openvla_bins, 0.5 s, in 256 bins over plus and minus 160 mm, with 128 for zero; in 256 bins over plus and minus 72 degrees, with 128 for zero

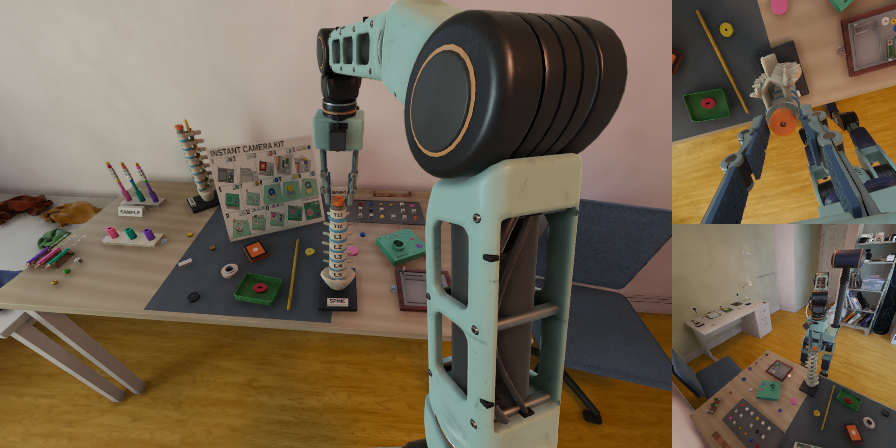R 7 -69 614, 0 78 63, 100 5 -7, 38. Base. Camera 702, 0 -77 -63

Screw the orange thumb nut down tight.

128 128 128 127 46 61 70 128 128 128
